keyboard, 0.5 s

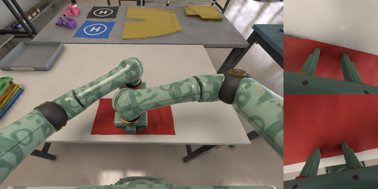R -37 501 185, 0 100 1, 100 0 1, 47. L -35 502 319, 0 100 0, 100 0 2, 46. Base. Head 0 54. Camera 515, 0 81 59, 100 0 0

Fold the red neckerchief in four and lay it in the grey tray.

R> d1 r1 w1 x7 L> a1 f1 x7
